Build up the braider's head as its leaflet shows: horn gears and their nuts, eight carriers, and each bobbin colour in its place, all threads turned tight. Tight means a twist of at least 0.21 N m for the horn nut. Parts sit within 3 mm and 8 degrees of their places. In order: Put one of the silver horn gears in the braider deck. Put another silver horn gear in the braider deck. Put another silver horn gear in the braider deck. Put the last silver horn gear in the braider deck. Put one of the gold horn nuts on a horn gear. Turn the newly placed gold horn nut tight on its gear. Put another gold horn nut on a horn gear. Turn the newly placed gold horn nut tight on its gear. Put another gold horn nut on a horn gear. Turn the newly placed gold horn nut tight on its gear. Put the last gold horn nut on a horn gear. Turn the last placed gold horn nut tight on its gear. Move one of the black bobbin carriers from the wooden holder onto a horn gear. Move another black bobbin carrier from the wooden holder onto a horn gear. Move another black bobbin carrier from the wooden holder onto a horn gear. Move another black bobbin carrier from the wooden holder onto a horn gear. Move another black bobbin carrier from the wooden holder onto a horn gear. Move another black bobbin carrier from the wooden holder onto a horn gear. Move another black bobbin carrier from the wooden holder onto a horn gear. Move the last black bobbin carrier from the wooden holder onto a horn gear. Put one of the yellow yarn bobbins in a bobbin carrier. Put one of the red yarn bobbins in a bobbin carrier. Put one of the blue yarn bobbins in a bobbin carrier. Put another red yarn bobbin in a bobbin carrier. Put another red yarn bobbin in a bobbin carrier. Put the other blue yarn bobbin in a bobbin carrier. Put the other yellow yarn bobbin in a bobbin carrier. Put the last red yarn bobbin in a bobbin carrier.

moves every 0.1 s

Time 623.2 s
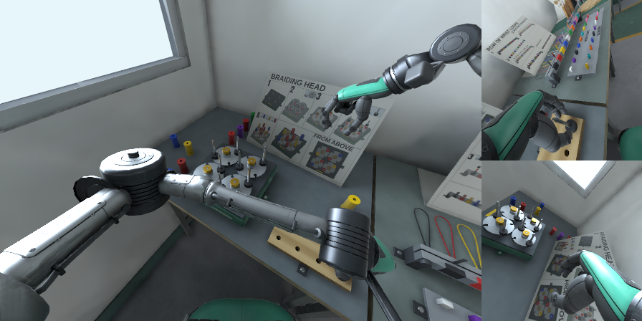C545 R566562347500600500431501572037t515521624i524573625m506573625r490540566l479539559e619536259 L557602273500600500402500482032t515477624i524429626m506429625r490460566l478461559e453557298 E501536

L500503500
hold
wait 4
L499499501
hold
hold
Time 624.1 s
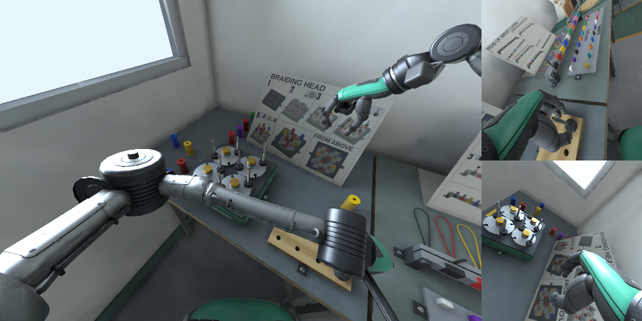C545 R566562347500600500431501572037t515521624i524573625m506573625r490540566l479539559e619536259 L557603273500600500402500482032t515477624i524429626m506429625r490460566l478461559e453557298 E501536

hold
L501505500
L501510500
L501514499
L500513499
